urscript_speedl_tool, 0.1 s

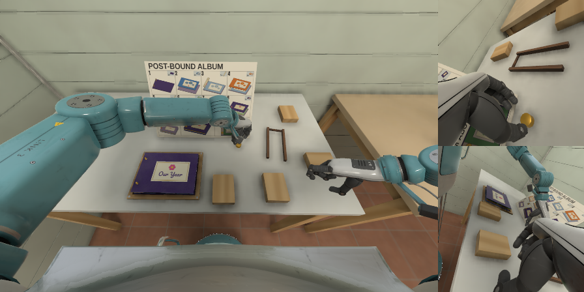R 300 422 161, -24 97 -6, -85 -18 50, 30, tips 16 16 107, 16 77 108, 7 44 74. L 85 471 376, 0 100 -1, -72 -1 -70, 38, tips 15 -21 124, 24 -73 125, 6 -74 125. Base. Head 0 54. Camera 1362, 0 81 58, 100 0 0

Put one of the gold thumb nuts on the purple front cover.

speedl(in_tool([0.000, 0.000, 0.000, 0.00, 0.00, 0.00]), a=5) # right
rq_move(178) # right
set_thumb([0.000, 0.000, 0.000]) # right
set_index([0.000, 0.000, 0.000]) # right
set_middle([0.000, 0.000, 0.000]) # right
speedl(in_tool([-0.002, 0.000, 0.091, 0.05, -0.06, 0.00]), a=5) # left
rq_move(155) # left
set_thumb([0.000, 0.000, 0.000]) # left
set_index([0.000, 0.000, 0.000]) # left
set_middle([0.000, 0.000, 0.000]) # left
set_base([0.000, 0.000, 0.00])
set_head([0.00, 0.00])
